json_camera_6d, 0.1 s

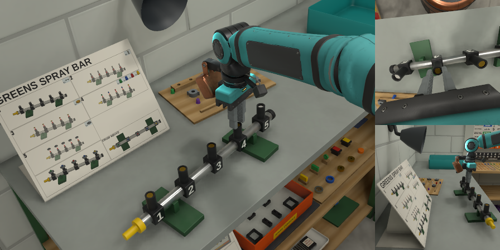R 131 -11 1073, 10 78 61, -64 52 -56, 23. Base. Camera 782, -10 -79 -61
{"arm": {"position": [0.131, -0.011, 1.073], "rotation": [0.758, 0.337, -0.558, -0.644, 0.521, -0.560], "gripper": 0.023}, "base": [0.000, 0.000, 0.000]}

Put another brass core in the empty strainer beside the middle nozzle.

{"arm": {"position": [0.130, -0.011, 1.072], "rotation": [0.758, 0.337, -0.558, -0.644, 0.521, -0.560], "gripper": 0.030}, "base": [0.000, 0.000, 0.000]}
